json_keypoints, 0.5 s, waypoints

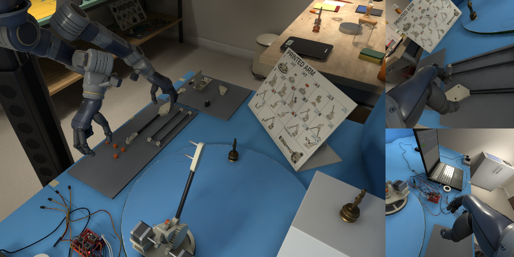R 298 -359 210, 27 -15 -95, -62 -79 -5, 50, tips 15 14 125, 23 80 126, 7 80 125, -10 40 66, -22 39 59. L 429 76 57, 0 0 -100, -100 9 0, 56, tips 15 -11 124, 24 -83 125, 6 -82 125, -10 -40 66, -22 -39 59. Base. Camera 596 -991 816, -3 76 -65, 100 3 -1
{"right": {"points": [266.3, -340.9, 324.2, 320.0, -331.3, 211.7, 276.7, -386.5, 208.2], "thumb": [14.7, 14.4, 124.6], "index": [23.5, 79.6, 125.6], "middle": [6.6, 79.8, 125.1], "ring": [-9.7, 40.3, 65.8], "little": [-21.7, 39.3, 59.0]}, "left": {"points": [430.0, 75.9, 176.9, 391.5, 79.2, 57.1, 467.5, 72.6, 56.8], "thumb": [15.1, -11.0, 124.3], "index": [23.5, -82.5, 125.2], "middle": [5.8, -82.0, 125.3], "ring": [-10.0, -40.5, 66.0], "little": [-21.7, -39.2, 59.5]}, "base": [0.0, 0.0, 0.000]}

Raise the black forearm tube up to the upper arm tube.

{"right": {"points": [266.4, -340.9, 324.1, 320.0, -331.4, 211.6, 276.6, -386.6, 208.2], "thumb": [14.6, 14.5, 124.6], "middle": [6.6, 80.7, 125.1], "ring": [-9.7, 40.2, 65.8], "little": [-21.3, 39.3, 58.4]}, "left": {"points": [429.5, 76.5, 142.5, 391.8, 80.3, 22.4, 468.2, 72.9, 22.7], "thumb": [15.2, -10.7, 124.3], "index": [23.6, -82.9, 125.2], "middle": [5.8, -82.2, 125.4], "ring": [-9.3, -40.6, 66.1], "little": [-21.5, -39.3, 59.5]}}
